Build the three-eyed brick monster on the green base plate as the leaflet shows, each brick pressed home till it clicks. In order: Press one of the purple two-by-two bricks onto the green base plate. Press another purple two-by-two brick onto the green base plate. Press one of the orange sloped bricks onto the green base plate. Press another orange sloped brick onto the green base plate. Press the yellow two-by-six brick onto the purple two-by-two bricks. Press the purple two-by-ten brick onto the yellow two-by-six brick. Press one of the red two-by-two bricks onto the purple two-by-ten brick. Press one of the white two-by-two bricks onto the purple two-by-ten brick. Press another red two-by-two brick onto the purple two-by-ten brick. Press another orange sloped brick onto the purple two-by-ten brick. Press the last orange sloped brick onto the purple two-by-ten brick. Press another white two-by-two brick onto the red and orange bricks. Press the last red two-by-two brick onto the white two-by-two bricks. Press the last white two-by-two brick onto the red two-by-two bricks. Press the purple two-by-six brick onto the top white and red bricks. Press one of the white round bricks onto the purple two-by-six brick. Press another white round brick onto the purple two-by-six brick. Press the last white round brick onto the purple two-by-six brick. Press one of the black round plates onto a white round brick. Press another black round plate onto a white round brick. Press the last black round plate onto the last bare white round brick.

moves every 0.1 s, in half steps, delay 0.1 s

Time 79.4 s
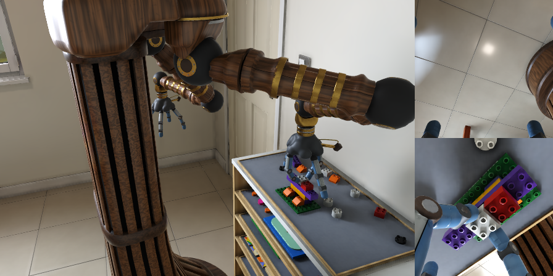C524 R577665519502600500405502468025t500478677i629500671m500522677r384500677e590561421 L427687705500600499599500490195t500610679i610500679m500390679r390500679e496624628

hold
R499502498
R499506498
R497508499e503500507
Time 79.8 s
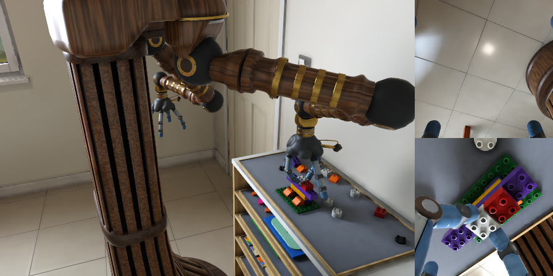C524 R577666519503600500405502468025t500478677i629500671m500522677r384500677e590561421 L427687705500600499599500490195t500610679i610500679m500390679r390500679e496624628

R497512499
R497516499
R497520499m500464475
R499520498
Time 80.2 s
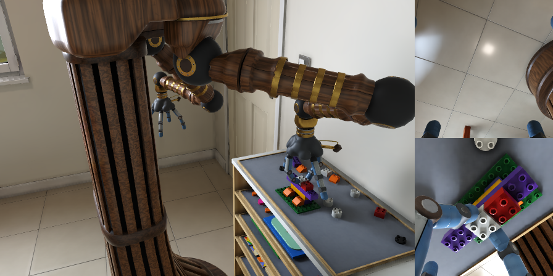C524 R577667519503600500405503468024t500478677i629500671m500521676r384500677e590560422 L427687705500600499599500490195t500610679i610500679m500390679r390500679e496624628

hold
hold
R499522498
R499524498
hold
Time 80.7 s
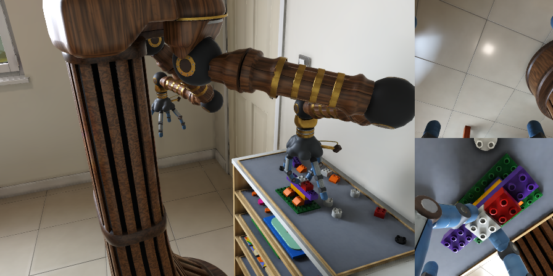C524 R577667519503600500405503468024t500477677i629500671m500521675r384500677e590561422 L427687705500600499599500490195t500610679i610500679m500390679r390500679e496624628

hold
hold
R499506498t500519489m499472484
R499502498t500507497m500490496
R499502498t500499500m501500500
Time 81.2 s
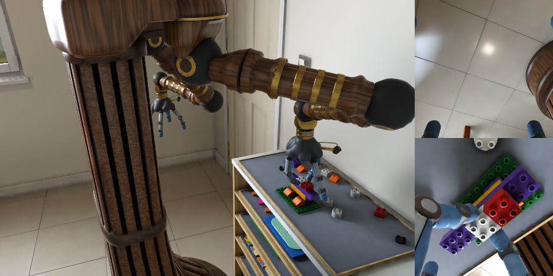C524 R577668519503600500405503468025t500477677i629500671m501521676r384500677e590561422 L427687705500600499599500490195t500610679i610500679m500390679r390500679e496625628

R499502498m500501500
R499502498t500499499m500501499
R499496498t500498499m500501499
R498476501t500497499m500502499
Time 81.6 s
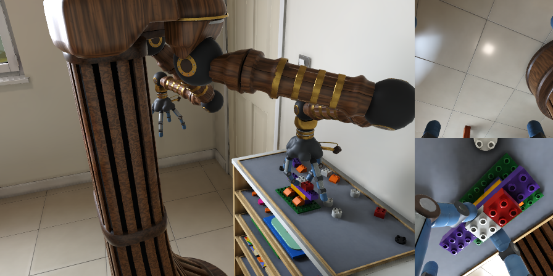C524 R577668519502600500405502468029t500475677i629500671m501524677r384500677e590562422 L427687705500600499599500490195t500610679i610500679m500390679r390500679e496625628

R500456509501502497500t500497500m500502500
R507452536501506497500t500499500m500502500
R513464564500510500500t500498501i508500494m500504501r485500492
R519488581500512500500t500497502m500505502r480500489
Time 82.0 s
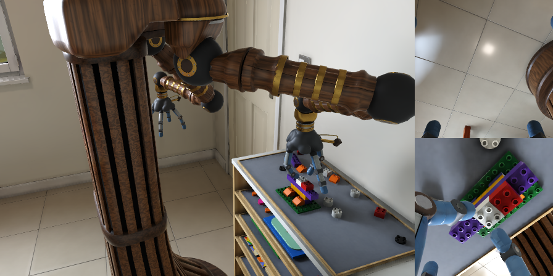C524 R578660525504600501404504471034t500472677i630500671m501526676r384500677e593558428 L427686704500600500599500490195t500610679i610500679m500390679r390500679e496624628

R521510587499512498500i508500494m499505502r478500486
R520518589501512497500t500497501i510500492r483500488
R520518588502514499500i509500493r488500491e513526588
R519516586502514499500i507500494e510522585
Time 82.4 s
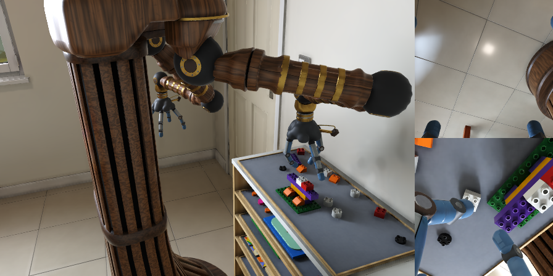C524 R583662544504600500402504480043t500469679i641500662m500531678r360500662e597564448 L427687705500600499599500490195t500610679i610500679m500390679r390500679e496624628

R519516586501514497500m500501501r497500497e506522587
R521518587503514497500e502522587
R522518589503512497500r499500499
R521518587503512497500r495500496
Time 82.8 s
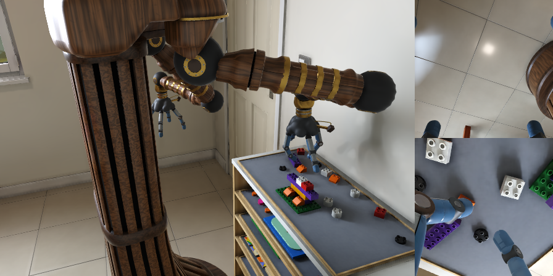C524 R588666564504600499400504491045t500468678i645500658m500532679r358500661e598568467 L427687705500600499599500490195t500610679i610500679m500390679r390500679e496624628

R520516588503514497500r495500496
R521516587501514497500
R521518587501514497500
R521518587503514497500e478512589
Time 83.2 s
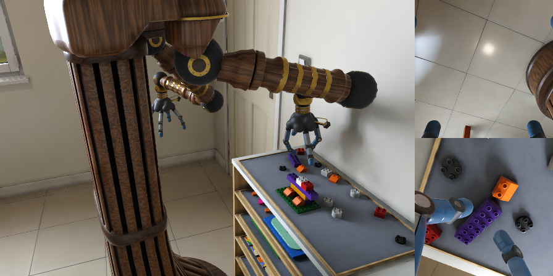C524 R592669582505600498400505501045t500468678i646500658m500532679r354500658e595572482 L427687705500600499599500490195t500610679i610500679m500390679r390500679e496624628

R521516587504512498500e474510588
R522514582504512498500e471512586
R518516573504512498500
R514518551503508497500
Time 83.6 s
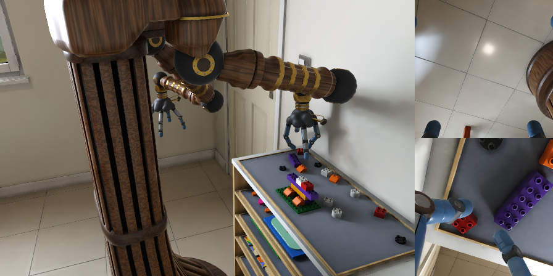C524 R597674604504600498401505512045t500468678i646500658m500532679r355500659e588575506 L427687705500600499599500490195t500610679i610500679m500390679r390500679e496625628

R508518527503504497500
R505510511
hold
hold
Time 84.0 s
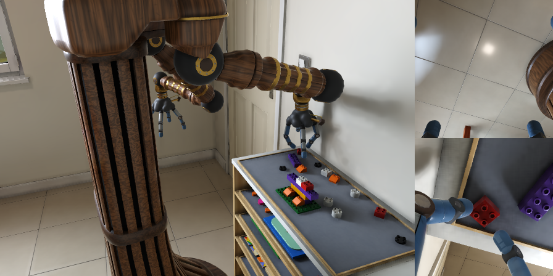C524 R599677610505600499401505515045t500468678i646500658m500532679r355500659e586577511 L427687705500600499599500490195t500610679i610500679m500390679r390500679e496625628

hold
R498500496500500500500
hold
R498510496t500505501m500494500
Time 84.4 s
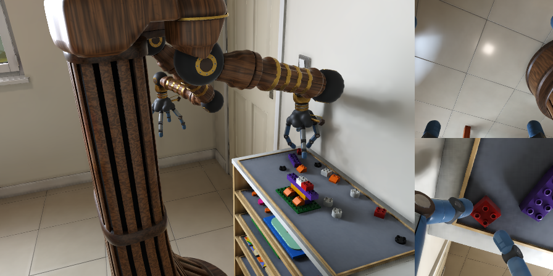C524 R599677610505600499401506515045t500468678i646500658m500532679r355500659e586577510 L427687705500600499599500490195t500610679i610500679m500390679r390500679e496625628

R500528496500502500500t500510501m500489500
R501532493t500503499m500495498r499500499
R500516496t500512494i498500502m500481491r501500501
Rt500504500i500500499m500499500r499500499
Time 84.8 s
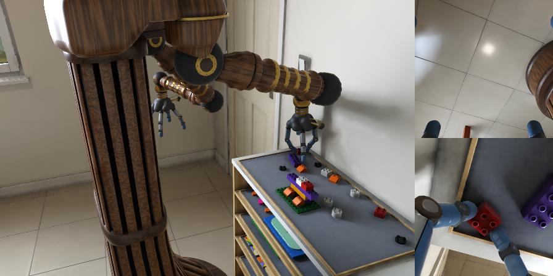C524 R599682609505600499401505516030t500475679i646500658m500525679r355500659e584580511 L427687705500600499599500490195t500610679i610500679m500390679r390500679e496625628

Rt500510497i499500501m500488495r500500499
Rt500519490i496500503m500474485r503500502
Rt500527482i494500505m500461472r507500505
R498484496t500525483i491500507m500462473r507500505
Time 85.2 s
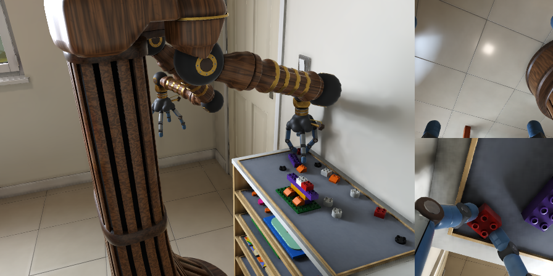C524 R599683609505600499401505516026t500477678i642500661m500523678r359500662e584580511 L427687705500600499599500490195t500610679i610500679m500390679r390500679e496625628

R499458492t500525484i492500506m500461473r505500504e511476495
R491446469500496500500i492500506m500461472r502500501
R480454430501488502500i492500505
R471468401501484502500i493500504r500500499
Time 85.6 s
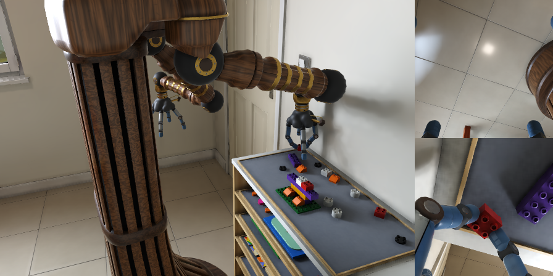C524 R598675605506600499401506513025t500479677i632500669m500523678r371500671e590575501 L427687705500600499599500490195t500610679i610500679m500390679r390500679e496625628

R469472393499482503500i497500502e532484400
R468474394498482505500i495500503r496500497e526478407
R466474395498482505500
R468474394497482503500i497500502
